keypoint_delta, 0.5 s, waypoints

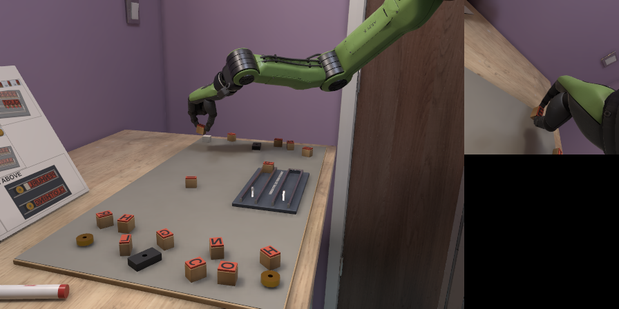R -83 230 1042, -5 94 34, -86 -22 47, 9, tips 15 30 124, 15 63 125, 7 45 63, -10 42 56. Base. Camera 320, 0 29 96, 100 0 0

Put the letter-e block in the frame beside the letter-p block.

R554503449428487516439487484t502520493i503481493m500500500r500500500 B500500500
